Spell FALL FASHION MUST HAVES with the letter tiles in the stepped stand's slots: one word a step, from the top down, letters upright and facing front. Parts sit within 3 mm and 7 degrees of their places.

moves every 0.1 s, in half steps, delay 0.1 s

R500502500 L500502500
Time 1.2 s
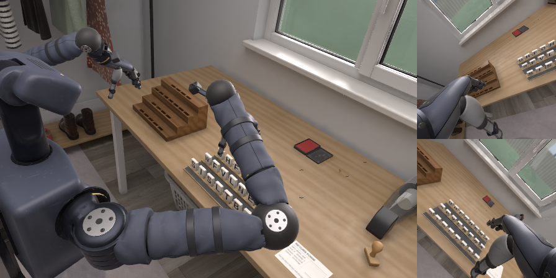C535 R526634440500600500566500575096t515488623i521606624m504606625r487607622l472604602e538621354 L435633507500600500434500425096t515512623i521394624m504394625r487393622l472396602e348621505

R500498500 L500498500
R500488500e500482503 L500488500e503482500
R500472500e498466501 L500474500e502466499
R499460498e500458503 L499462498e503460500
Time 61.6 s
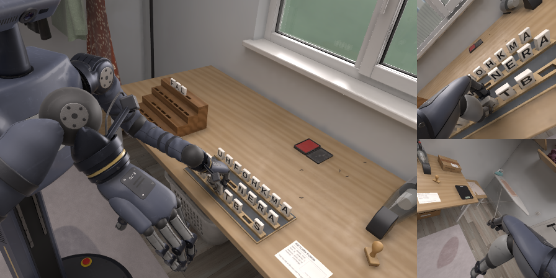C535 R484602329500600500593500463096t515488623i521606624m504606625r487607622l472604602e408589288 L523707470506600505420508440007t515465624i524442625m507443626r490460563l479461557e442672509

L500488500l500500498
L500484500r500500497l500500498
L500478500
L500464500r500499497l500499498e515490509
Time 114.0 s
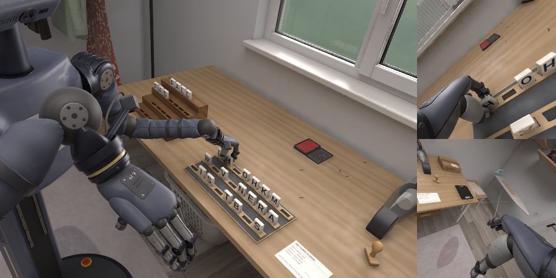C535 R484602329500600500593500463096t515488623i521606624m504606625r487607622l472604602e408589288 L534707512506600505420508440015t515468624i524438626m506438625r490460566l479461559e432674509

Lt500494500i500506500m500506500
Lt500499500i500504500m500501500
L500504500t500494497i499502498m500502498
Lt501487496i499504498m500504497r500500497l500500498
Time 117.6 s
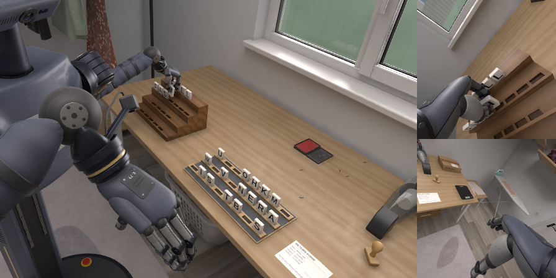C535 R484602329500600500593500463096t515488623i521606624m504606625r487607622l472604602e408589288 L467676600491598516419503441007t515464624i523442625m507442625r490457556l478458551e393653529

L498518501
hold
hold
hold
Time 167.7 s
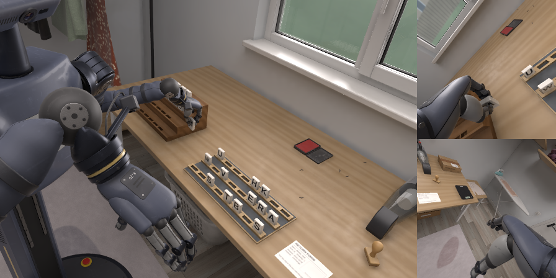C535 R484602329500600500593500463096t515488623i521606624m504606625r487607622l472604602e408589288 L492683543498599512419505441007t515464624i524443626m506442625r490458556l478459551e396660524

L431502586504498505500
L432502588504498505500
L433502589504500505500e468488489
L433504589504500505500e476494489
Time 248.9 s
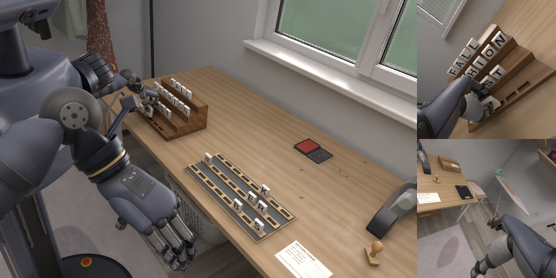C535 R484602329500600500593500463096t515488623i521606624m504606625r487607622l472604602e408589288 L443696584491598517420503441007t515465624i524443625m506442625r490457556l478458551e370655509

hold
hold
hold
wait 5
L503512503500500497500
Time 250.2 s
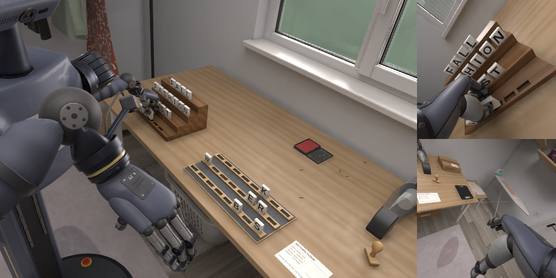C535 R484602329500600500593500463096t515488623i521606624m504606625r487607622l472604602e408589288 L444700585493598517420505441007t516465624i524443625m506443625r490457556l478458551e371656508

L501510502
L500510500
L502510499499502498500
L500510500497502497500
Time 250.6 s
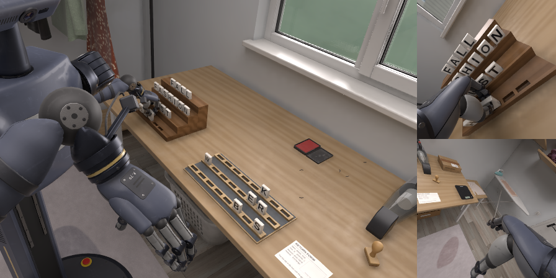C535 R484602329500600500593500463096t515488623i521606624m504606625r487607622l472604602e408589288 L445702585493598517420505441007t516465624i524443626m506443625r490457556l478458551e372657508

L497510505493500495500
L493512508487500490500
L492514509480500485500
L493514508482500487500
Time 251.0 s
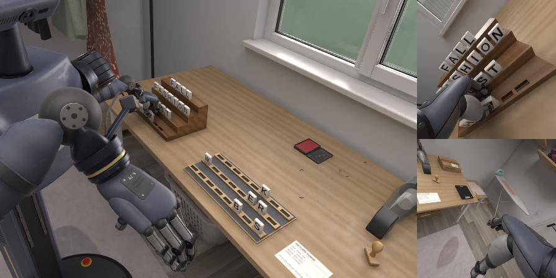C535 R484602329500600500593500463096t515488623i521606624m504606625r487607622l472604602e408589288 L444704585498599512419505441007t516465624i524443626m506443625r490457556l478458551e372657509

L497512505488500492500
L498508501
L500504500499500498500
hold
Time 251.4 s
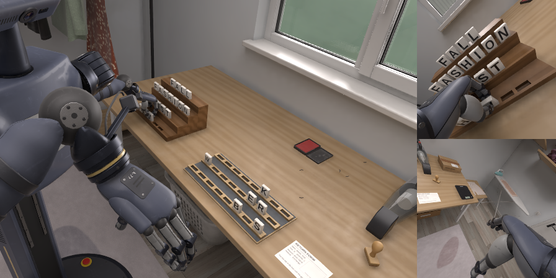C535 R484602329500600500593500463096t515488623i521606624m504606625r487607622l472604602e408589288 L444706586505600502420505441007t516465624i524443626m506443625r490457556l478458551e372656510

hold
Lt501488497i498507498m500505498
Lt500496499i499502499m500502499
Lt500501500i500499500m500499500
Lt500502500i500498500m500498500
Lt500503500i500497500m500497500
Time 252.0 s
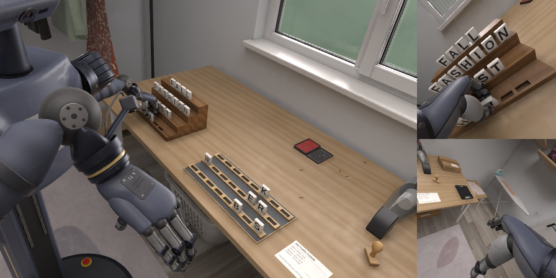C535 R484602329500600500593500463096t515488623i521606624m504606625r487607622l472604602e408589288 L444706586505600502420505441010t516466625i524441626m506441625r490457556l478458551e372656510

Lt500504500i500496500m500496500
Li500495500m500496500r500501501l500500501
Lt500501500i500497500r500502504l500502504
Ll501503504
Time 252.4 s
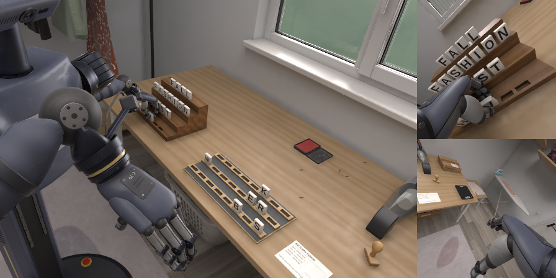C535 R484602329500600500593500463096t515488623i521606624m504606625r487607622l472604602e408589288 L444706586505600502420505441018t515470625i524437626m506437625r490457556l478458551e372656510

Lr500503504l501502505
L500500500t500502500i500498500m500497500r500502503l501501504
L500486500r500502503l500500504
L500470500m500497500r500500502l500500502
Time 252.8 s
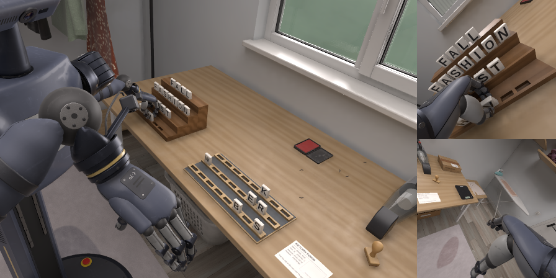C535 R484602329500600500593500463096t515488623i521606624m504606625r487607622l472604602e408589288 L444705586505600502420505440020t515471625i524435626m506436625r490461562l479461557e372656510

L502452496r500500502l500500502
L508442488r500500502
L521452465m500501500r500500502
L535470441t500501500i500499500m500499500
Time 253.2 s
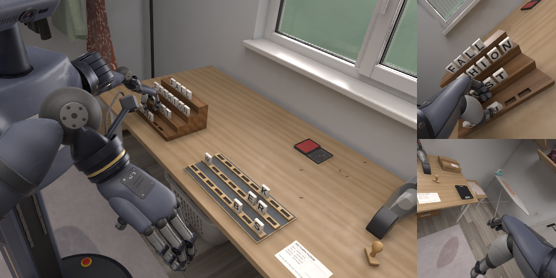C535 R484602329500600500593500463096t515488623i521606624m504606625r487607622l472604602e408589288 L445694584505600502420505440023t515472625i524434626m507434625r490461564l478461559e370653511

L548486423r500499501
L556496414t500501500m500499500r500499501
L557502408
L557504408e519538472
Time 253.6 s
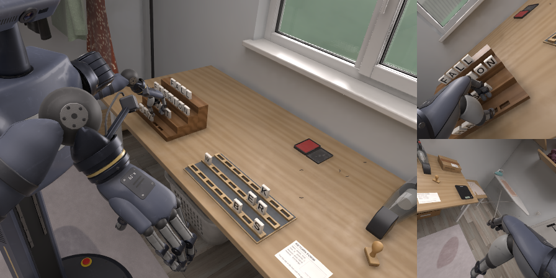C535 R484602329500600500593500463096t515488623i521606624m504606625r487607622l472604602e408589288 L456691567505600502420505440025t515473625i524433626m507433625r490460566l478461560e369655507

L557504408
L560502408
L562502412500500500500
L566504416
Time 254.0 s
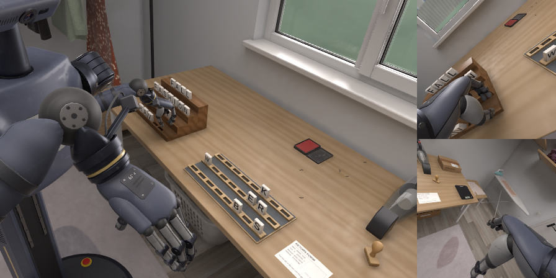C535 R484602329500600500593500463096t515488623i521606624m504606625r487607622l472604602e408589288 L468691547505600503420506440025t515473625i524433626m507433625r490460566l478461560e374664501

L575502430
L584500445e563522531
L586502454502500499500e569514542
L585504455e578520527
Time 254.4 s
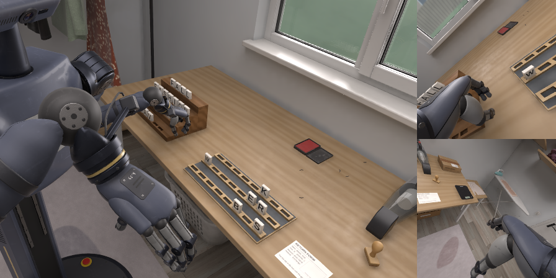C535 R484602329500600500593500463096t515488623i521606624m504606625r487607622l472604602e408589288 L485691533505600503420506440025t515473625i524433626m507433625r490460566l478461560e386671501

L583502444
L580500431
L577502423
L574502423
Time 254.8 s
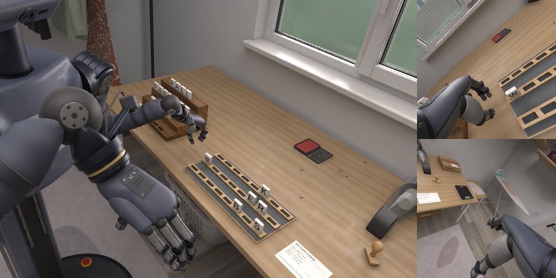C535 R484602329500600500593500463096t515488623i521606624m504606625r487607622l472604602e408589288 L502691519506600503420507440025t515473625i524433626m507433625r490460566l478461560e403676503

L573502421
L571502420502502499500
L570502418
L569502417
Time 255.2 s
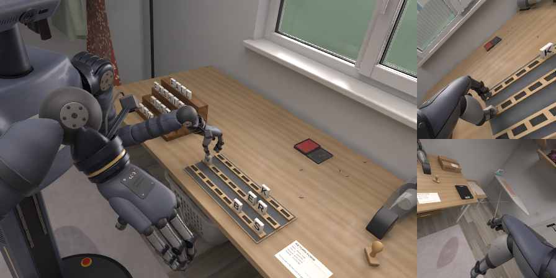C535 R484602329500600500593500463096t515488623i521606624m504606625r487607622l472604602e408589288 L518691502506600504420507441025t515473625i524433626m507433625r490460566l478461560e421681497

L568502415e581502461
L569502417
L567502418
L569502417
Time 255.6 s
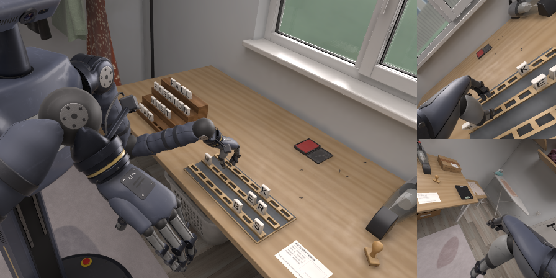C535 R484602329500600500593500463096t515488623i521606624m504606625r487607622l472604602e408589288 L533691484506600504420507441025t515473625i524433626m507433625r490460566l478461560e438682488

L569502417
L566502419e567480449
L556506429e560476475
L545514444e547478488
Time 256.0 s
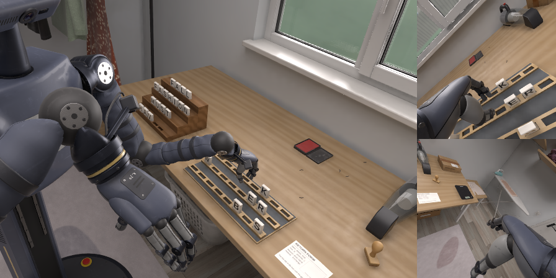C535 R484602329500600500593500463096t515488623i521606624m504606625r487607622l472604602e408589288 L547691466506600504420507441025t515473625i524433626m507433625r490460566l478461560e453679476

L528520468e525488490
L513524482e510496490
L507520492
L502516499
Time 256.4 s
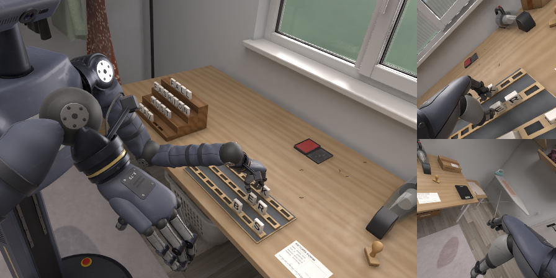C535 R484602329500600500593500463096t515488623i521606624m504606625r487607622l472604602e408589288 L552696459506600504420507441025t515473625i524433626m507433625r490460566l478461560e459676473

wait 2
L500502500
hold
L500504500
L500518500
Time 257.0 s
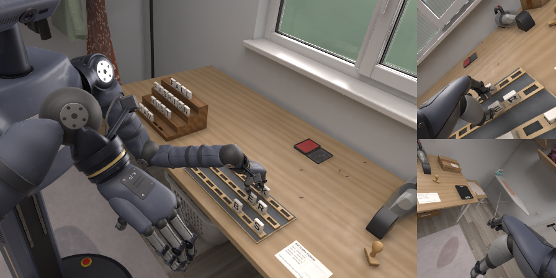C535 R484602329500600500593500463096t515488623i521606624m504606625r487607622l472604602e408589288 L553697459506600504420507441025t515473625i524433626m507433625r490460566l478461560e458676473

L500532500502500499500
L500542500
L500544500t500497500i500503500m500503500
L500536500t500495499i499503499m500502499
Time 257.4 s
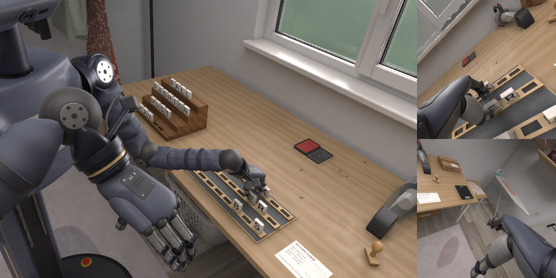C535 R484602329500600500593500463096t515488623i521606624m504606625r487607622l472604602e408589288 L553702459507600505420508441025t515473625i524433626m507433625r490460566l478461560e457677473

L500522500t500498500i500502500m500503500
L500510500
hold
hold
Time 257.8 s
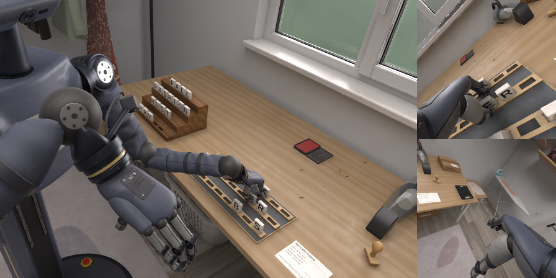C535 R484602329500600500593500463096t515488623i521606624m504606625r487607622l472604602e408589288 L553707459507600505420508441019t515470624i524436626m506436625r490460566l478461560e456678473

Lt500496500i500505500m500504500
Lt500495500i500506500m500505500
Lt500495500i500506500m500505500
Lt500495500i500506500m500505500
Lt500500499m500505500
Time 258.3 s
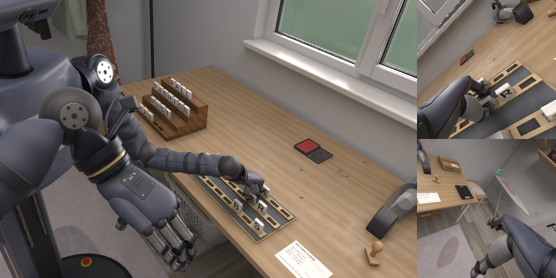C535 R484602329500600500593500463096t515488623i521606624m504606625r487607622l472604602e408589288 L553707459507600505420508441011t515466625i524441626m507441625r490460566l478461560e455678473

L500504500t500495499i499503499m500502499
Lt501489497i498504498m499503498r500500498l501500498
Lt502483495i498506497m499504497r500500497
L500502500m499505497l501500497
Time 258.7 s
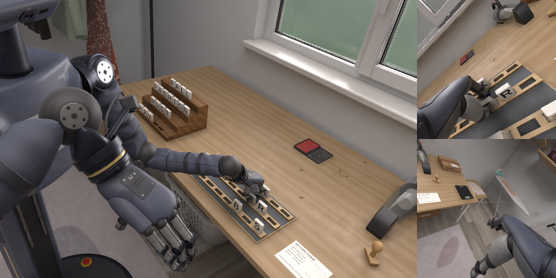C535 R484602329500600500593500463096t515488623i521606624m504606625r487607622l472604602e408589288 L553707459507600505420508441009t515466625i524443626m506442625r490460565l479461559e455678473

L500498500t501485495i499509497m500507497r500500497
L500492500r500500497l501500497
L500488500r500500497
L500486500
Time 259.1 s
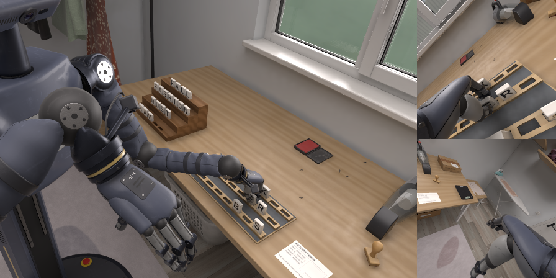C535 R484602329500600500593500463096t515488623i521606624m504606625r487607622l472604602e408589288 L553707459507600505420508441007t515465624i524443626m506442625r490460562l479461556e456678473

L500480500t502485495r500500497l500500498
L500472500
L500458500
L498444504r499499498l500499498
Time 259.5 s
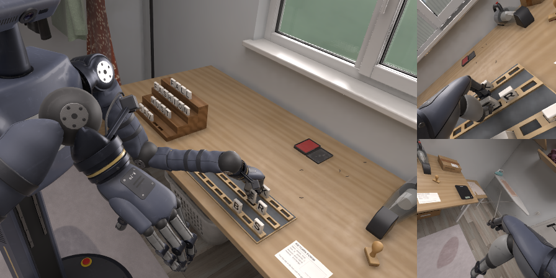C535 R484602329500600500593500463096t515488623i521606624m504606625r487607622l472604602e408589288 L552702459507600505420508441007t515465624i524443626m507442625r491460558l479461553e457677473

L488440514
L474446528e502498524
L452466549r500498499l500499499e478506540
L434484565e454514552
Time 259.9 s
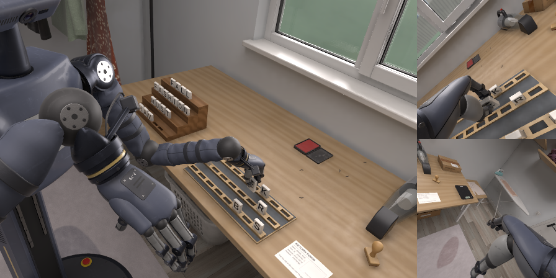C535 R484602329500600500593500463096t515488623i521606624m504606625r487607622l472604602e408589288 L550689462507600505420509441007t515465624i524443626m507442625r490460557l479460552e458676475

L426496574
L424502578
L424506578501500502500
L426506577503498503500
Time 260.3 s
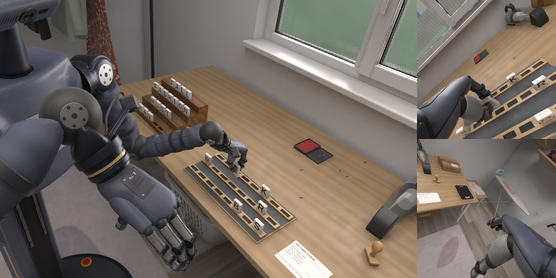C535 R484602329500600500593500463096t515488623i521606624m504606625r487607622l472604602e408589288 L535687478507600505420509441007t515465624i524443626m507442625r490458556l478459551e445680487

L425506576502500506500
L425506576502500506500e426492552
L426506577504500505500e423488551
L426506577504498505500
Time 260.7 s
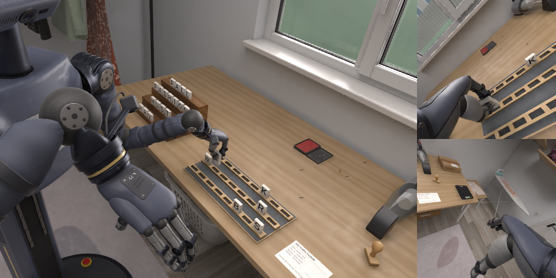C535 R484602329500600500593500463096t515488623i521606624m504606625r487607622l472604602e408589288 L519688495504600506420507441007t515465624i524443626m507442625r490458556l478459551e428680498

L424504578504498505500
L425504576504500505500
L425506576505500506500
L426506577505500506500
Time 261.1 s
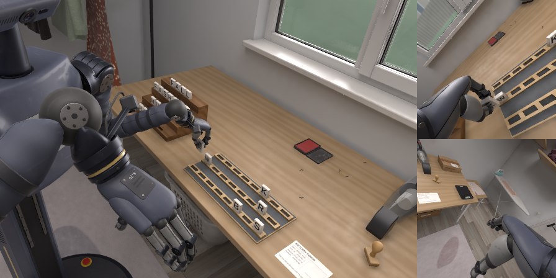C535 R484602329500600500593500463096t515488623i521606624m504606625r487607622l472604602e408589288 L502688512502600509420506441007t515465624i524443626m507442625r490458556l478459551e409676505

L426506577505500506500e422464521
L427506579505498506500e423460518
L429506580505498506500
L429508580505500506500
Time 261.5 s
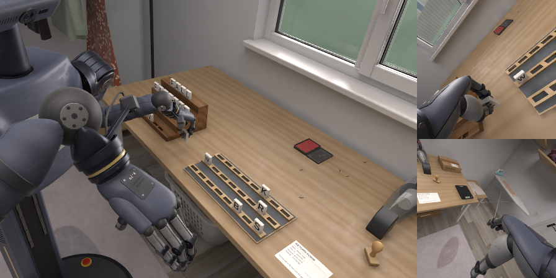C535 R484602329500600500593500463096t515488623i521606624m504606625r487607622l472604602e408589288 L486689529497599512420505441007t515465624i524443626m507442625r490458556l478459551e391669509

L430508582505500506500
L431508583504498505500
L435508585503498503500
L435508585503500503500
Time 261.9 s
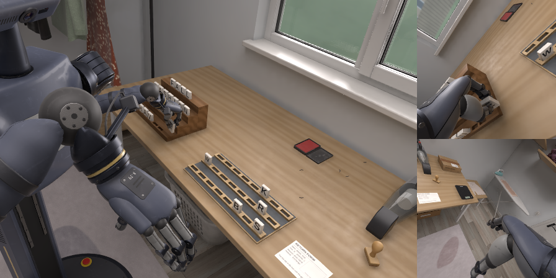C535 R484602329500600500593500463096t515488623i521606624m504606625r487607622l472604602e408589288 L471690547493599515420503441007t515465624i524443626m507442625r490458556l478459551e378661510

L435508585503500503500
L437508584t503485495m499508497r499499500l500499500
L445512572503500500500
L457516558e486486498
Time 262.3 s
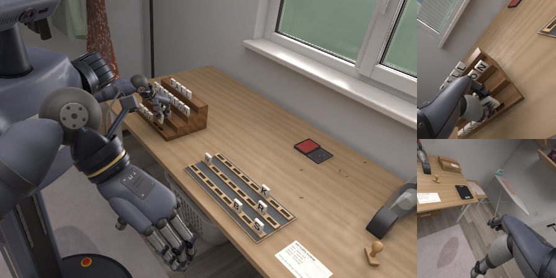C535 R484602329500600500593500463096t515488623i521606624m504606625r487607622l472604602e408589288 L457691565491598516420502440007t515465624i524443626m507442625r490458556l478459551e369652511

L470520537e498506491
L485524520e506516488
L495522507e507514492
L498516501
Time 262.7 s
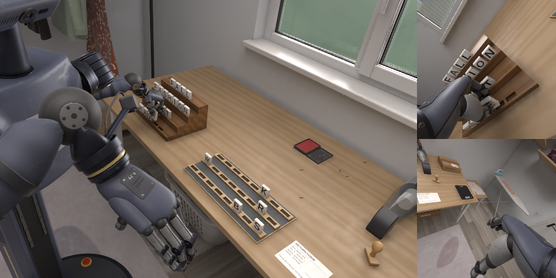C535 R484602329500600500593500463096t515488623i521606624m504606625r487607622l472604602e408589288 L451695574491598517420503441007t515465625i524443626m506443625r489457556l478458551e368652509

hold
L500504500
hold
hold
hold
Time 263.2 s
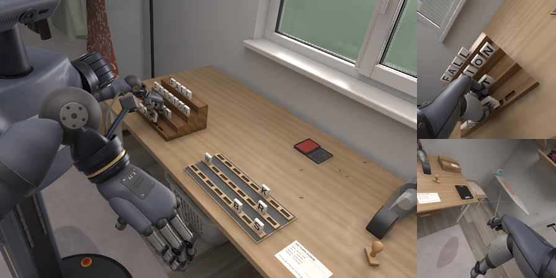C535 R484602329500600500593500463096t515488623i521606624m504606625r487607622l472604602e408589288 L450697575491598517420503441007t515465625i524443626m506443625r489457556l478458551e368654509

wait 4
L504514502
L507526505502500499500
L507526505
L504520505502500499500
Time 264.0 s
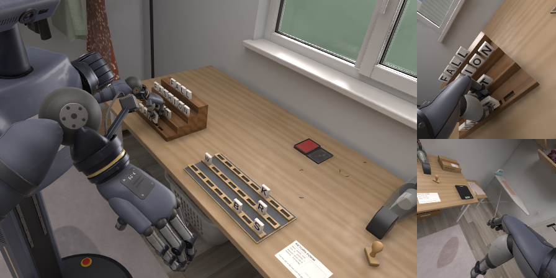C535 R484602329500600500593500463096t515488623i521606624m504606625r487607622l472604602e408589288 L451699575491598518420504441007t516465625i524443626m506443625r489457556l478458551e369655508

L504514502
L501512502
L500508500
L502508499
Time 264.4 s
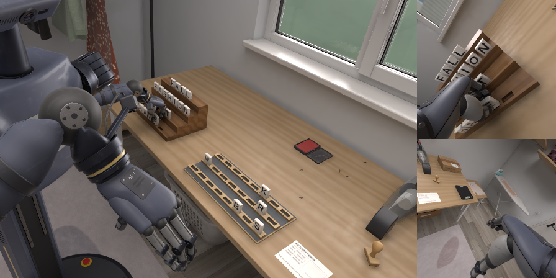C535 R484602329500600500593500463096t515488623i521606624m504606625r487607622l472604602e408589288 L452703576492598518420504441007t516465625i524443626m506443625r489457556l478458551e370656508

L500510500497500497500
L497512503492500493500
L494514505487500490500
L493514508482500487500
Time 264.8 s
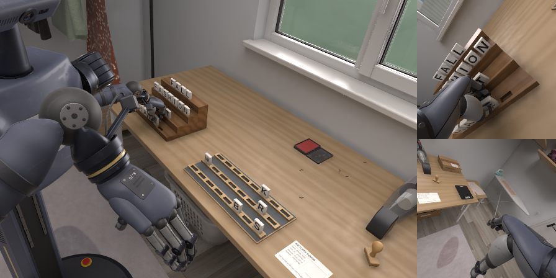C535 R484602329500600500593500463096t515488623i521606624m504606625r487607622l472604602e408589288 L452704576494599516420505441007t515465625i524443626m506443625r489457556l478458551e370656508

L495514509482500487500
L497512505487500490500
hold
L498506501
